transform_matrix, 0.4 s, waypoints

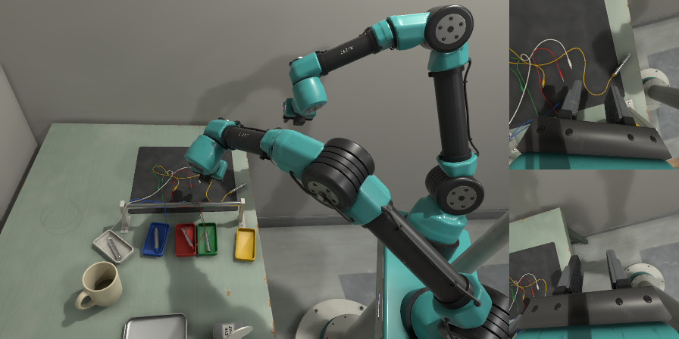R 555 -303 237, 20 -54 -82, -94 -33 -1, 40. L 743 -55 119, 3 -49 -87, -100 0 -4, 40. Camera 496 637 896, 12 -70 -71, -95 -28 12
right matrix: 0.270 -0.942 0.198 0.555 -0.773 -0.335 -0.538 -0.303 0.573 -0.008 -0.819 0.237; gripper: 0.040
left matrix: -0.022 -0.999 0.032 0.743 -0.871 0.003 -0.491 -0.055 0.491 -0.039 -0.870 0.119; gripper: 0.040

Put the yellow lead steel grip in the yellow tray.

right matrix: 0.271 -0.942 0.199 0.555 -0.773 -0.335 -0.538 -0.303 0.573 -0.008 -0.819 0.237
left matrix: -0.245 -0.957 -0.157 0.674 -0.808 0.291 -0.513 -0.124 0.536 0.001 -0.844 0.070
